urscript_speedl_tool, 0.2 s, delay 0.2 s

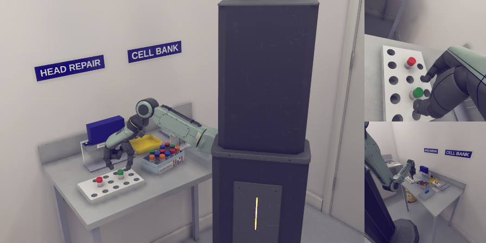R -269 741 1295, 0 100 0, -100 0 5, 27, tips 19 24 148, 20 89 150, 8 52 89, -13 48 80. Base. Camera 821, -1 40 92, 100 4 0

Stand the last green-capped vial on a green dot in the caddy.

speedl(in_tool([0.000, 0.000, 0.043, 0.00, 0.00, 0.00]), a=5)
rq_move(233)
set_thumb([0.001, 0.038, 0.000])
set_index([0.005, -0.035, 0.000])
set_middle([0.000, 0.000, 0.000])
set_ring([0.000, 0.000, 0.000])
set_base([0.000, 0.000, 0.00])
